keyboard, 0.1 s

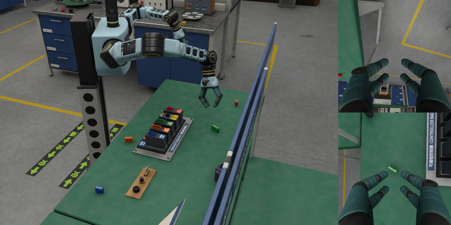R 197 809 1335, 9 91 -40, -92 23 32, 25, tips 19 -21 131, 19 20 131, -19 20 131, -19 -21 131. L 99 779 1978, 40 91 -3, 8 0 100, 25, tips 19 21 131, 19 -20 131, -19 -21 131, -19 20 131. Base. Camera 939, 0 54 84, 100 1 0

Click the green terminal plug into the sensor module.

R> d2 f3 s3 i1 e6 l3
